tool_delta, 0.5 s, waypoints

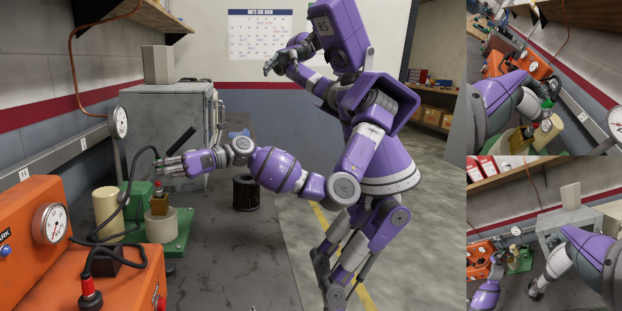R 178 38 1136, -28 65 -71, -94 -4 33, 96, tips 15 -12 123, 21 106 124, 4 106 125, -13 107 122. L -188 265 722, -96 23 14, 18 13 98, 16, tips 16 -31 124, 24 -62 126, 6 -61 124, -10 -43 56. Camera 1388, 0 31 95, 100 0 0

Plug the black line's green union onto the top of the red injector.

R500500500 L486510513502505498485t501473490i498513495m500511495r500501500
